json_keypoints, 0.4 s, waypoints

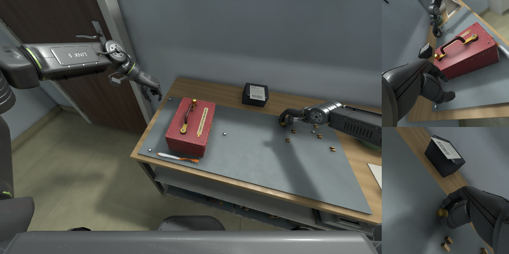R 556 -455 786, 0 0 -100, 100 0 0, 17, tips 13 25 104, 20 53 105, 5 55 105, -8 33 52, -17 33 47. L 574 152 925, 0 0 -100, -9 100 0, 15, tips 13 -20 104, 13 -59 105, 6 -36 62, -8 -34 55, -18 -33 50. Base. Head 0 52. Camera 129 -1 1307, 61 0 -79, 0 -100 0
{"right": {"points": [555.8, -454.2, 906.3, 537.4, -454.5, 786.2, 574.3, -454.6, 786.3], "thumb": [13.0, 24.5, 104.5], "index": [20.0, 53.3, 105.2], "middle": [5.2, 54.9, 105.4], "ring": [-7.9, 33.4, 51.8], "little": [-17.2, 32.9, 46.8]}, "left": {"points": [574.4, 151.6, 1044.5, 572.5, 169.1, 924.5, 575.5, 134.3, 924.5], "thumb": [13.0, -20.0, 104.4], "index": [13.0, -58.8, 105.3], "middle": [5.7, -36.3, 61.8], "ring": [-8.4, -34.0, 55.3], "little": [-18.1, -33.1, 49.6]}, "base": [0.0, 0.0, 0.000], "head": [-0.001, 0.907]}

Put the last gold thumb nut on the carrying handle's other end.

{"right": {"points": [555.7, -454.0, 910.1, 544.9, -454.3, 790.1, 566.8, -454.4, 790.2], "thumb": [14.1, 39.7, 99.5], "index": [19.0, 46.2, 103.2], "middle": [4.7, 47.1, 102.5], "ring": [-7.8, 33.3, 48.7], "little": [-17.5, 32.9, 43.7]}, "left": {"points": [574.3, 151.8, 1044.6, 572.4, 169.3, 924.6, 575.5, 134.3, 924.6], "thumb": [13.1, -20.3, 104.4], "index": [13.1, -59.5, 105.3], "middle": [5.6, -36.4, 61.8], "ring": [-8.5, -34.0, 54.5], "little": [-17.9, -33.2, 49.7]}, "base": [0.1, 0.1, 0.000]}
